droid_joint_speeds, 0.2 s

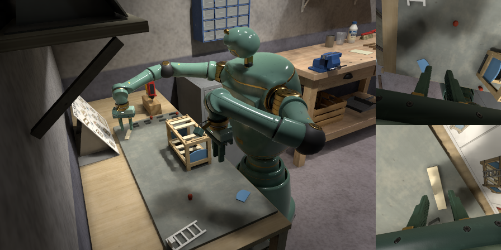R joints 113 33 -114 54 -102 94 -76, 662 -331 57, 0 -1 -100, 91 -40 0, 38. L joints 112 63 -76 113 -130 137 0, 462 309 199, 0 0 -100, 0 -100 0, 27. Torso joints 209. Base. Camera 852 991 763, -33 -81 -48, -91 41 -7

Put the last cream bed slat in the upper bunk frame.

[-0.11, -0.03, 0.02, -0.04, 0.00, -0.09, 0.06, 0.66, 0.00, 0.00, 0.00, -0.01, 0.00, 0.00, 0.00, 0.76, 0.000, 0.000, 0.000, 0.00]
